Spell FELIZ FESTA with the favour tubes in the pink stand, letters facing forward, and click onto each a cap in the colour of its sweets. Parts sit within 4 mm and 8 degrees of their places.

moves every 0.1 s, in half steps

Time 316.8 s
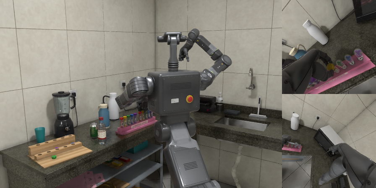C512 R589542769500600500460500592096t515488623i521606624m504606625r487607622l472604602e654546730 L507646770500600501577501437019t515469624i524435626m506435625r490457556l478458551e472608696

L499504498t502489497i499507498m500505498
Lt501496499i500502499m500502499
L499506498t500501500i500499500m500499500r500501500
Lt500501500i500498500m500498500
Lt500501500i500498500m500498500
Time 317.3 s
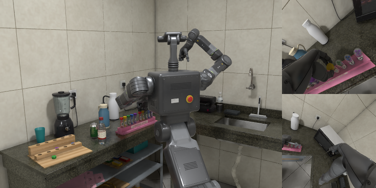C512 R589542769500600500460500592096t515488623i521606624m504606625r487607622l472604602e654546730 L507647770500600500577501437022t515471624i524434625m506434625r490458556l478458551e472608696

L499494496t500502500i500498500m500498500
L499478496t500505500i500495500m500495500r500500501l500501501
L496464495499500498500t500506500r500501502l501502503
L481462486499496498500i500498500r500501506l500502505
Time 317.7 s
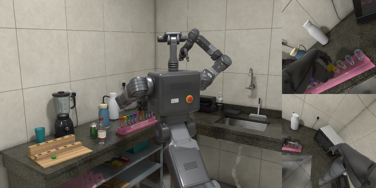C512 R589542769500600500460500592096t515488623i521606624m504606625r487607622l472604602e654546730 L507643770500600500577500436031t515475624i524429625m506430625r490458557l478460552e472607696

L461470473498494501500r500501504
L432478454500490500500e435486477
L412484441500486500500r500500502l501500502e414480463
L398486429500484500500e408488448
